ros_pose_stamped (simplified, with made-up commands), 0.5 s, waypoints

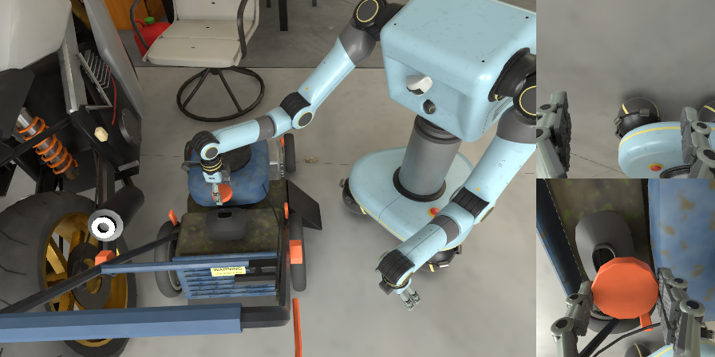R 684 -318 454, -2 0 -100, -70 -72 1, 65. L 442 241 338, -28 0 -96, 0 -100 0, 104. Camera 929 405 1378, -33 -55 -76, -80 60 -9
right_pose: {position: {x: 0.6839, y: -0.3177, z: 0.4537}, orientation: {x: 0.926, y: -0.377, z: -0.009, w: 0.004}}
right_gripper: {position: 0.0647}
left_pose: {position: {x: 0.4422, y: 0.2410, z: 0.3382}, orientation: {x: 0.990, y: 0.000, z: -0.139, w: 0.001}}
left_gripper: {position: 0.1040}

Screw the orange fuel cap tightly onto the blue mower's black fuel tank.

right_pose: {position: {x: 0.7048, y: -0.2940, z: 0.3959}, orientation: {x: 0.926, y: -0.377, z: -0.003, w: 0.001}}
right_gripper: {position: 0.0554}
left_pose: {position: {x: 0.4421, y: 0.2408, z: 0.3381}, orientation: {x: 0.990, y: 0.000, z: -0.139, w: 0.001}}
